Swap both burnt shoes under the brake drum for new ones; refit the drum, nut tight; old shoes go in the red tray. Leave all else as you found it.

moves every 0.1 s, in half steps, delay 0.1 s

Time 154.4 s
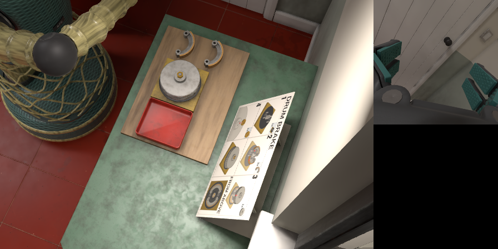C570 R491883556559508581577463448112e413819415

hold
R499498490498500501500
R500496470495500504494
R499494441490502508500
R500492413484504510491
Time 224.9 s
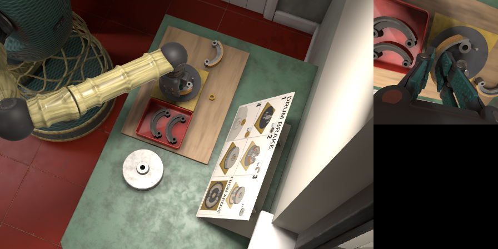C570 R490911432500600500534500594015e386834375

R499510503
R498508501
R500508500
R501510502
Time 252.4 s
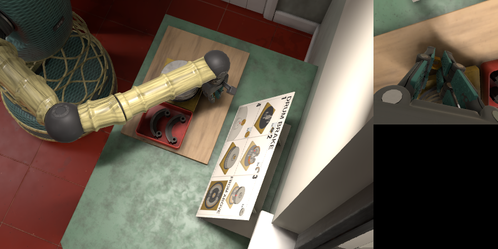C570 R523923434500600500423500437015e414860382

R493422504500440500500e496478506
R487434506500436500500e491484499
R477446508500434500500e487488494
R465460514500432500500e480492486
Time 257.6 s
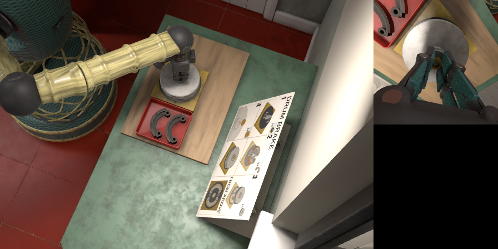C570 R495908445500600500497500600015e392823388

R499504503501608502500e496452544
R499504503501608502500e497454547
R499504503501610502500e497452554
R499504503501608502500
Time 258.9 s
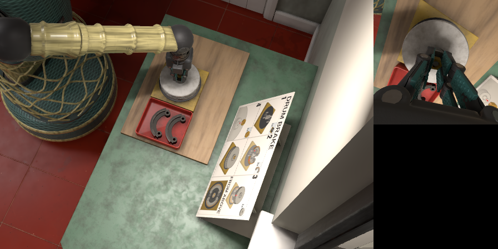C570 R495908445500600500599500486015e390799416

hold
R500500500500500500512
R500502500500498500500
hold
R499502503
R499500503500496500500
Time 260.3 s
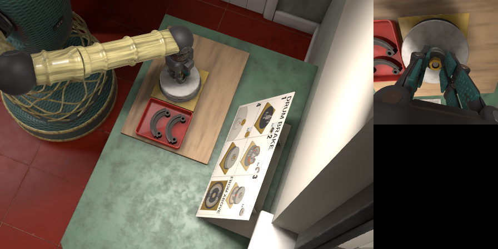C570 R495908445500600500557500582027e391813397

R501500502500394500500e508552457
R500500500500394500500e510550461
R500500500500394500500
R501500502499394498500e509544470
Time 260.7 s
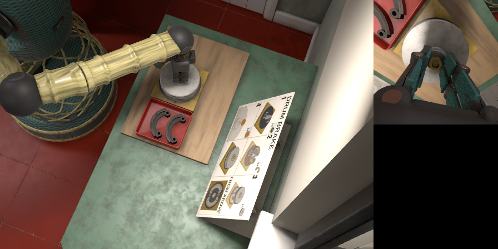C570 R495908445500600500480500598027e392824387

R501500502499394498500e509548470
R500502500500394500500
R500500500500394500500e509542476
R501500502498394501500e511544477
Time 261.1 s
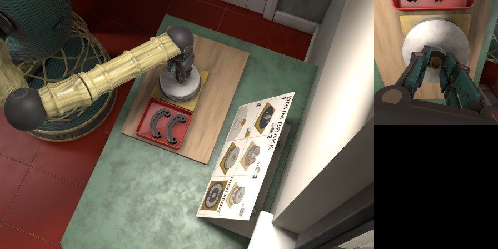C570 R495908445500600500422500562027e394833381

R498502501498394501500
R500502500500392500500e509538482
R501498502500394500500e507538483
R500500500500394500500e507538485
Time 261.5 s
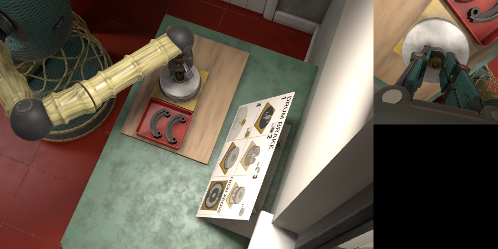C570 R495908445500600500403500476027e396842377

R500500500500392500500e508536487
R500500500500392500500e508536487
R501500502500394500500
R501500502500394500500e508532491
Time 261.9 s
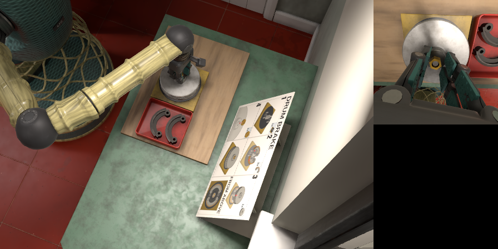C570 R495908445500600500450500413027e398850374

R499500503500394500500
R500502500500396500500e508532491
R500500500500428500500
R500500500500472500500
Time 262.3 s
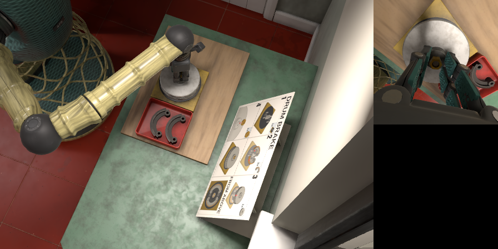C570 R495908445500600500527500404027e399857372

hold
R501500502500500500473
hold
hold
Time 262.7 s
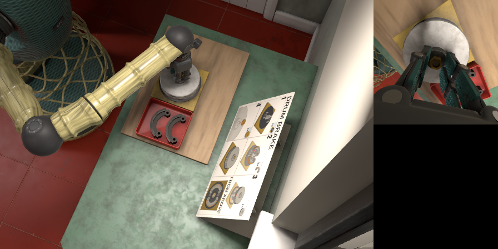C570 R495908445500600500539500408027e400858371

hold
hold
hold
R498500501500546500500e496490501
R498500501500590500500e493478504
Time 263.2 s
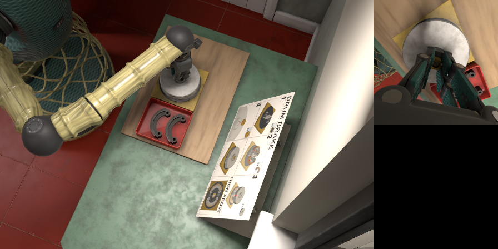C570 R495908445500600500539500408015e400858372

R498500501500604500500
R498500501500606500500e492468509
R498500501500608500500
R498500501500608500500e493468511
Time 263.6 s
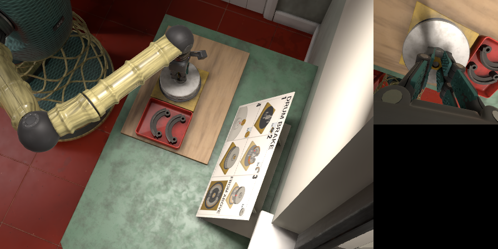C570 R495908445500600500468500405015e398852373

R498500501501608502500
R500500500501608502500e494466515
R498500501500608500500e493466515
R498500501500608500500
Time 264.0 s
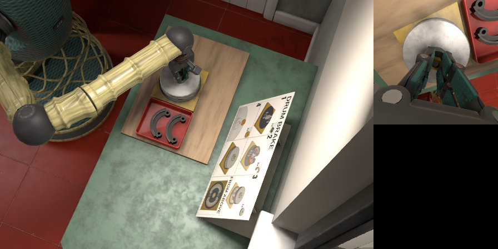C570 R495908445500600500409500458015e396844376

R498500501501606502500e494462519
R498500501501606502500
R499500503501606502500e495462523
R499500503499606503500
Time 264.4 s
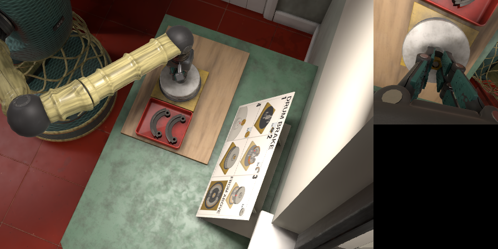C570 R495908445500600501407500537015e394836379

R499500503501608502500e495458527
R498500501501608502500
R498500501501606502500e494458532
R499500503501606502500
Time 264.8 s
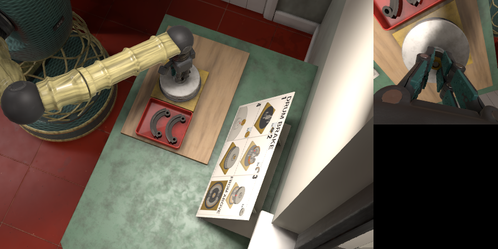C570 R495908445500600500462500593015e393826385

R499500503500608500500e494454538
R499500503500606500500
R499500503501606502500e494454544
R499500503501608502500
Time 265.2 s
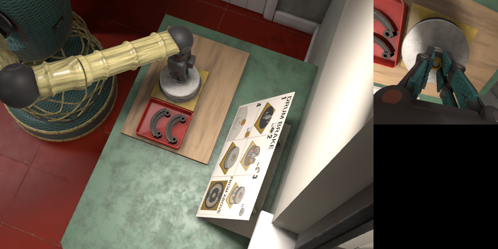C570 R495909445501600500531500595015e391816393

R499500503501608502500e495452554
R499500503501606502500
R499500503501606502500e498454562
R499498503498598501500
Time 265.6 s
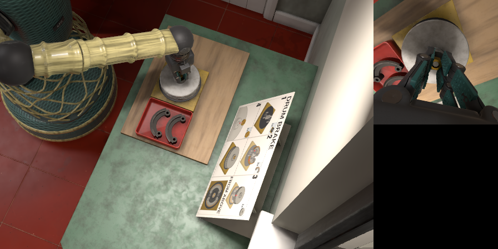C570 R495909445500600501594499534015e390806405

R499498503498560501500
R501498502500522500500
Re501502496
hold
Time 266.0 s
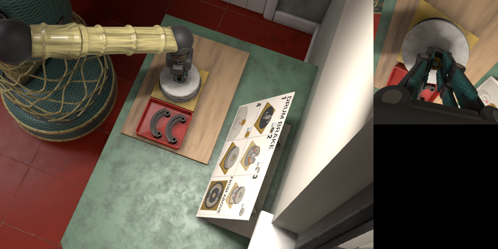C570 R495909445500600500599500487015e390800415

hold
R500498500500500500512
hold
hold
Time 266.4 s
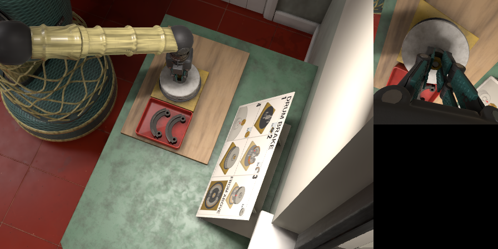C570 R495909445500600500599500487020e390800414

hold
R499500503500492500500
R499500503500454500500
R500502500500416500500e503540442
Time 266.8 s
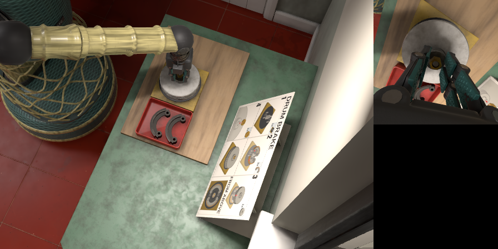C570 R495908445500600500599500489027e390800414

R501502497500398500500
R499500498500394500500e504552437
R499498503500392500500
R501500502500394500500e507552447
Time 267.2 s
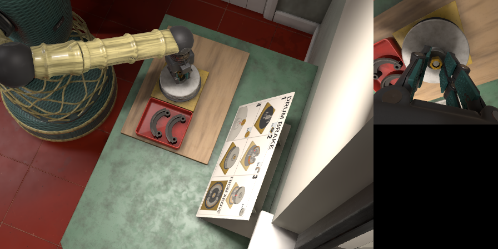C570 R495909444500600500588500548027e390809401

R502502499500394500500
R500502500500394500500e508550455
R499500503499394498500e508550457
R500500500499394498500
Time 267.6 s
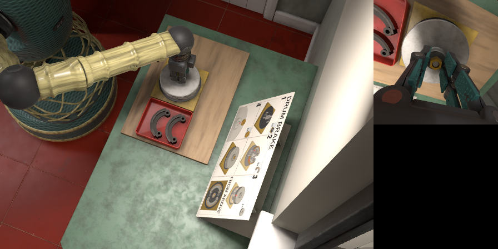C570 R495908445500600500516500599027e392820390

R500502500498392501500e510546467
R501500502498394501500
R501500502500394500500e509546471
R500500500500394500500
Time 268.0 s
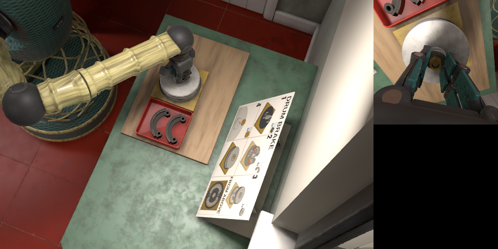C570 R495909445500600500440500580027e394830383

R499502498500394500500e509544476
R501500502500394500500
R501500502500394500500e509540482
R499500503500392500500e509542482
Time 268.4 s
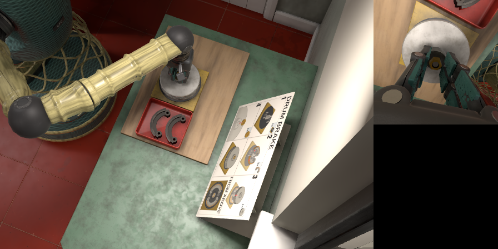C570 R495909445500600500401500513027e395839378

R500502500500392500500e507540483
R500500500500394500500e507536485
R500500500499394498500
R500500500499392498500e507532489
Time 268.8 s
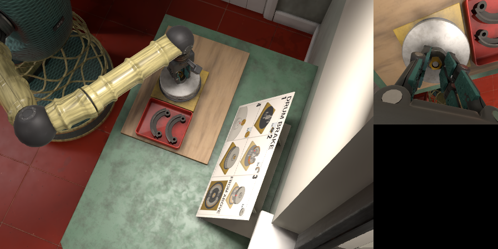C570 R495908445500600500422500437027e397848374

R499500503498394501500e509536490
R501500502498394501500
R501500502500394500500e508532491
R498500501500400500500
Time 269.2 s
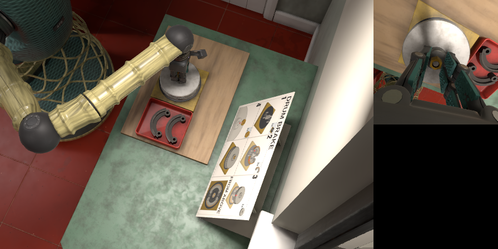C570 R495909445500600500481500402027e399854372

R499502498500438500500
R500500500500478500500
hold
R501500502500500500473
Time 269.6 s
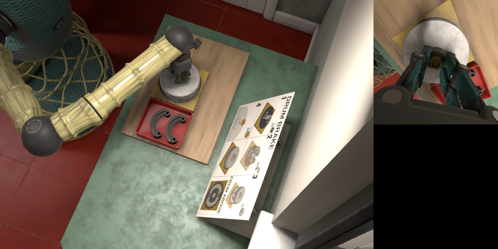C570 R495908445500600500539500408027e399858371

hold
R500500500
hold
hold
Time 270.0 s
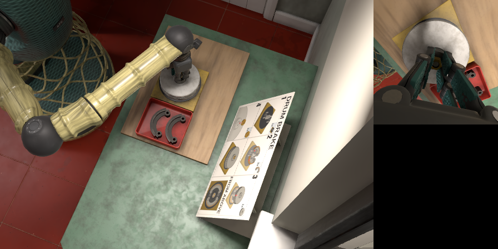C570 R495909445500600500539500408015e399858371

hold
R500500500500546500500e501496502
R500500500500590500500
R500500500500606500500e494472508
R500500500501606502500
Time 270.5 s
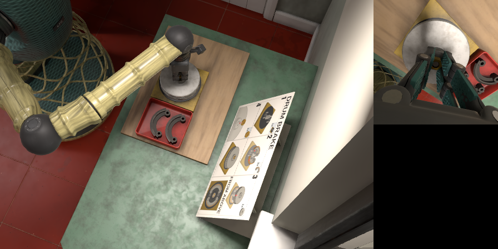C570 R495909445500600500497500400015e399856372

R500500500501606502500e493468511
R498500501500608500500e493468511
R498500501500608500500
R498500501500606500500e494464515
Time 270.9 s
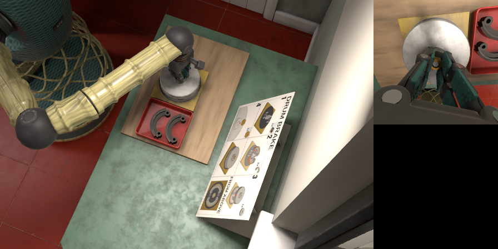C570 R495909445500600500426500433015e397849374

R500500500500606500500e494468515
R500500500501606502500e495466516
R498500501501608502500
R498500501500608500500e492460520
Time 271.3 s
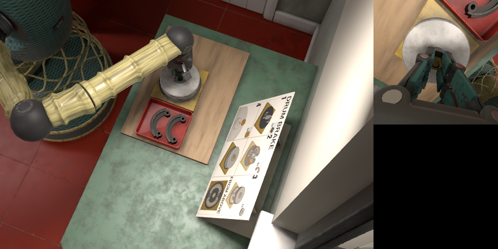C570 R495909445500600500400500507015e396841377

R498500501498606501500
R498500501501606502500e495462523
R498500501501606502500
R498500501501606502500e495458527
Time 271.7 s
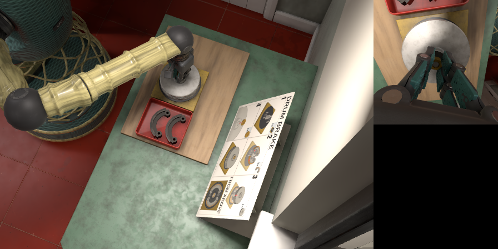C570 R495909445500600500436500577015e394833381

R498500501501608502500
R498500501501606502500e493456534
R499500503501606502500e494456538
R499500503501606502500e495454540
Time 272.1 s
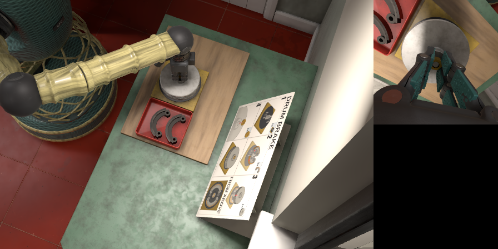C570 R495909445500600500501500600015e392823388

R499500503501608502500e497452546
R498500501501606502500e495452548
R498500501499606503500e495452554
R499500503499606503500
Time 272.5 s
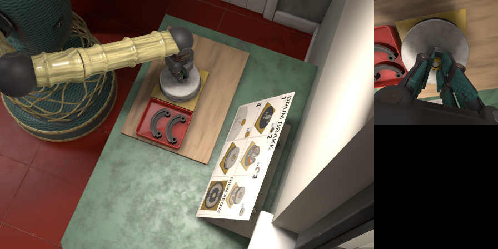C570 R495909445500600501579499561015e391813397

R499500503500608500500e497450565
R499500503500600500500
R500500500499562503500
Re501492515
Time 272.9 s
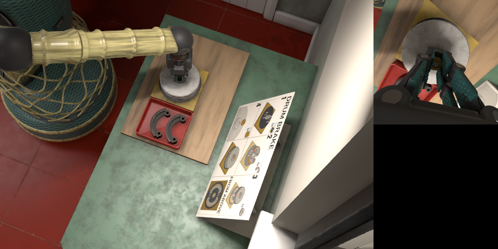C570 R495909445501600500600500491015e390802411

R500498500500502500500
hold
R500500500500500500500
hold
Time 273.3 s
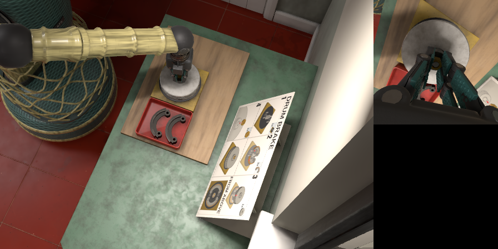C570 R495909445500600500599500487015e390801412

hold
hold
R500500500500500500512
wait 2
R499498503
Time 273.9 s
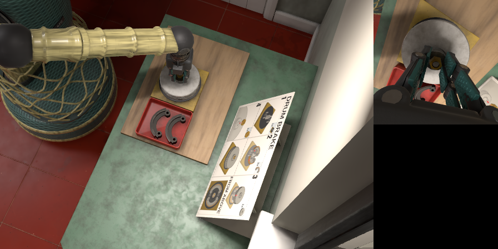C570 R495909445500600500599500487027e390801412

R499498503500496500500
R501500502500462500500
R500502500500422500500e503536448
R500500500500400500500
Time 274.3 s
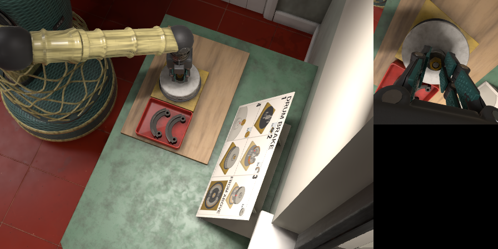C570 R495909445500600500600500507027e390802411

R500500500500394500500e504550437
R501500502499392498500
R500502500500394500500e505552447
R500500500500394500500
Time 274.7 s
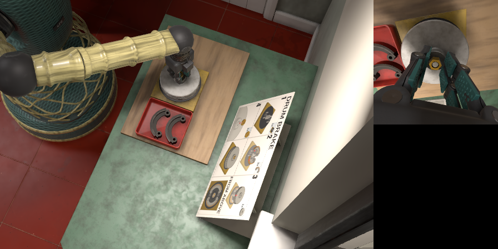C570 R495909445500600500565500576027e391812398

R500500500500394500500e508550455
R501500502500394500500
R500500500500394500500e510550463
R500500500500392500500
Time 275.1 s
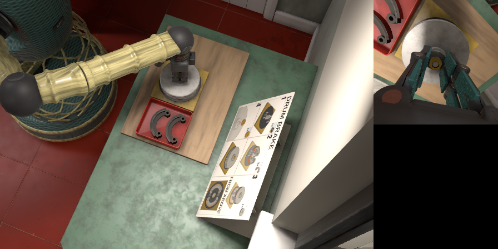C570 R495909445500600500490500600027e392823388

R500500500500394500500e509546470
R501500502499394498500
R501502502499394498500e508544474
R498500501500394500500
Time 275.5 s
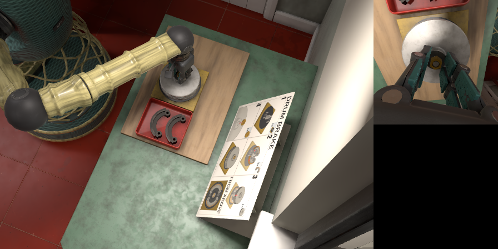C570 R495909445500600500422500562027e394833381

R500500500500392500500e510542480
R501500502498394501500e511542482
R501502502498394501500
R500500500500394500500e507536485
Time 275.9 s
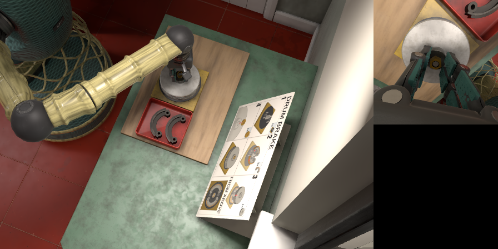C570 R495909445500600500401500486027e396842377

R498500501500394500500
R500502500500392500500e508538487
R501500502500392500500
R500500500500394500500e506536487
